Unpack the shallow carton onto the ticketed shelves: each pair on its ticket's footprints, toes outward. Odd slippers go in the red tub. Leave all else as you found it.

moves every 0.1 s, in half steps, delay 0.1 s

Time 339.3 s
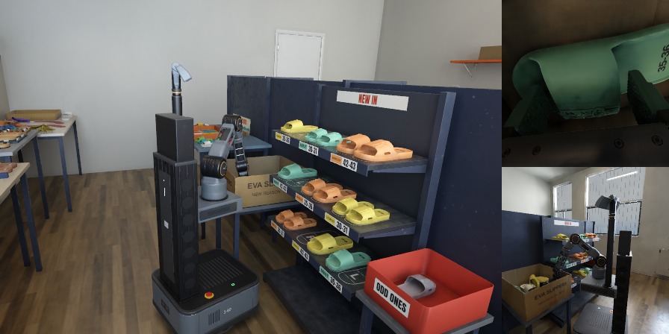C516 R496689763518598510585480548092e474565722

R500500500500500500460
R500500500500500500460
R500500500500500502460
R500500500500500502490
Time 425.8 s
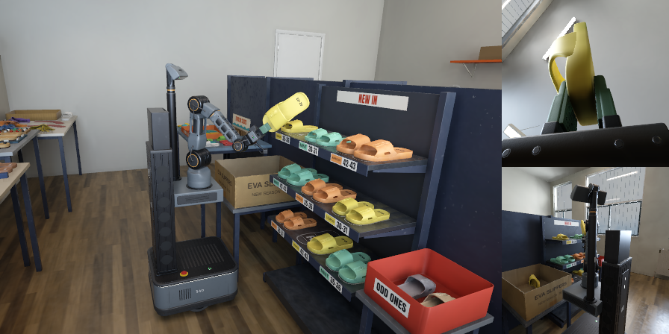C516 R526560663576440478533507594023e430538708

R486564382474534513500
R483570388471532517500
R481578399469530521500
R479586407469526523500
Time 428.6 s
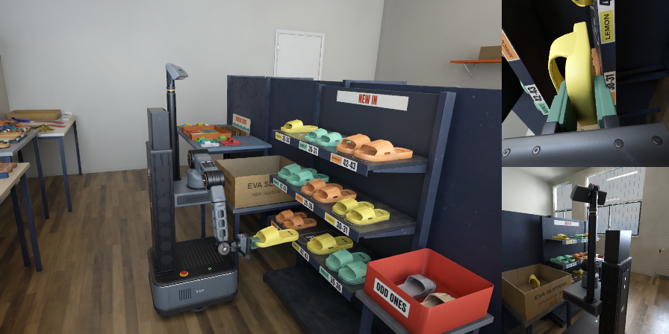C516 R516704627592503539498600498023e457625638

R504500502
R524502509
R547504521
R567506528
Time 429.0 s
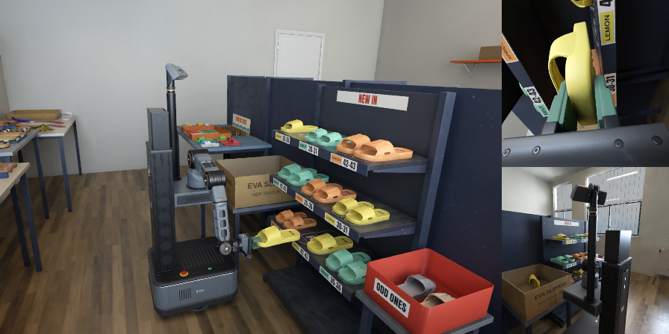C516 R519704628592503539498600498023e458625638

R579506534500500498500
R585508537
R585508537
R585508537
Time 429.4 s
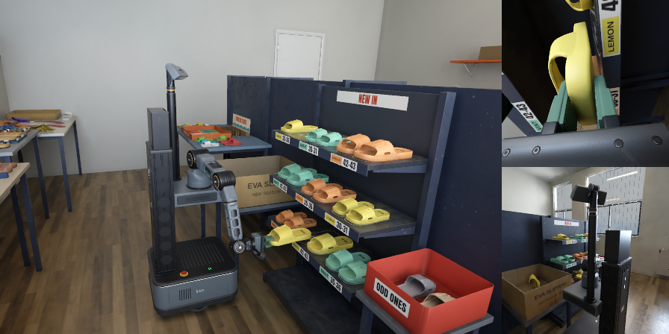C516 R536706635592502539498600498023e469628644

R585508535500502498500
R577510534
R565508528
R549510521500500500500
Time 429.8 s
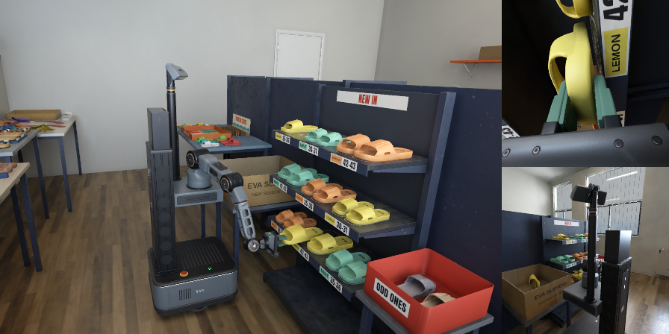C516 R554708643592502539498600498023e478633653

R532512513
R518510507
R512506506500500500528
hold
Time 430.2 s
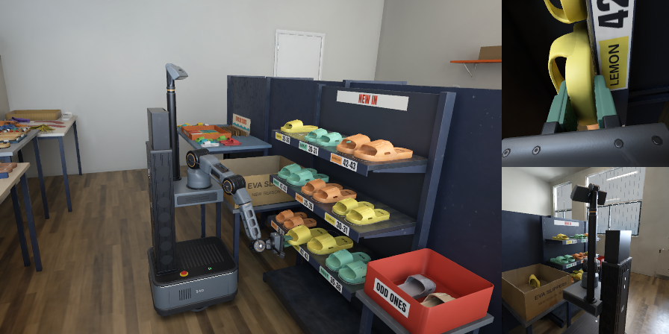C516 R560711646592503539498600498023e481638657

hold
hold
R500500500
hold
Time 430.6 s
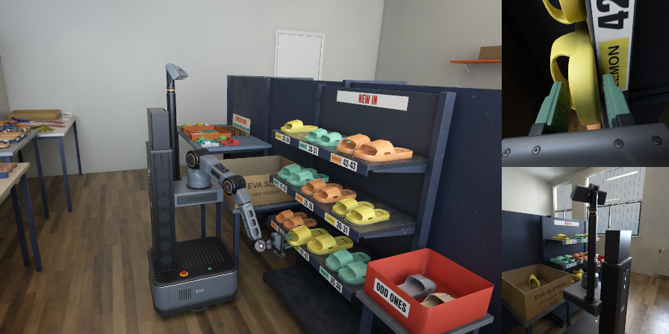C516 R560711646592503539498600498045e481638658

hold
hold
R494500498
R470500487498500502500
R447496476496500504500
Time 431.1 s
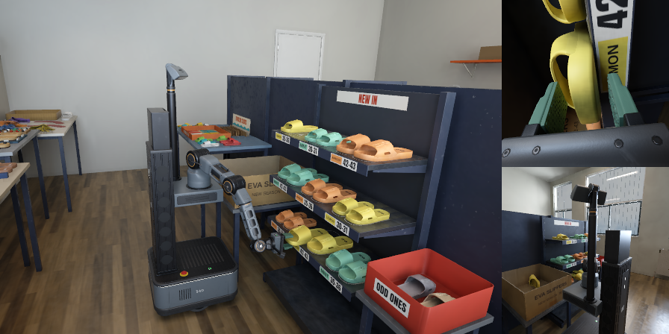C516 R559711645592503539498600497051e481638657

R457472479496500512500
R484448492493500520500
R512438508491500526500
R533444521489500530500
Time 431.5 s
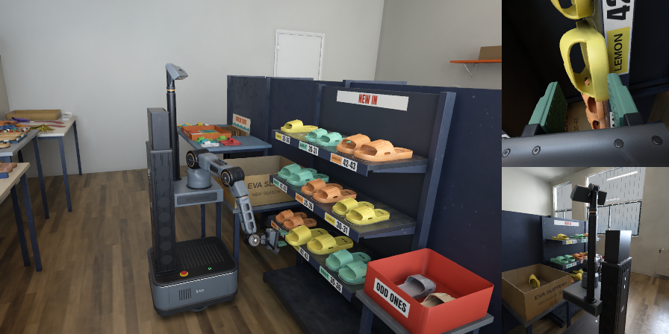C516 R552704642591515538487599493051e479625652

R555462534487500534500
R567480540487500534500
R567494540489500528500
R563498532491500520500
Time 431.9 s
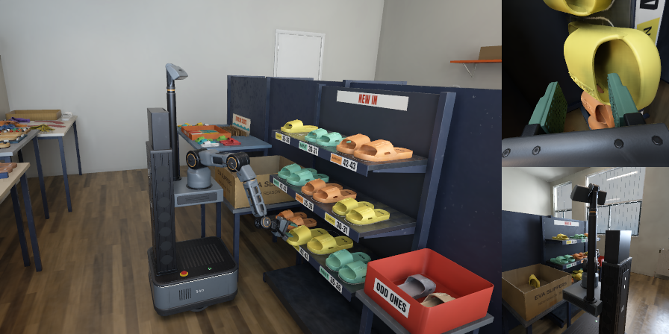C516 R564697650585540536463592485051e486606659

R559500528496500512500
R559500526
R557500524500500500500
R555498522
